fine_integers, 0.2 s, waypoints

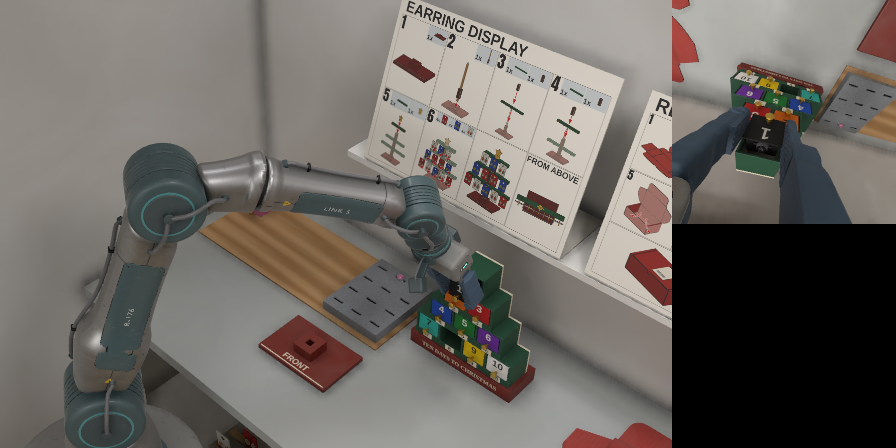R 564 -268 217, 43 1 -90, 1 100 1, 42. Base. Camera -416 -935 1277, 57 54 -62, 69 -72 0
56369,-26777,21655,188,26993,121,4248,0,0,0

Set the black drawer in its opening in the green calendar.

57116,-26827,21497,166,26952,153,3895,-1,-17,1
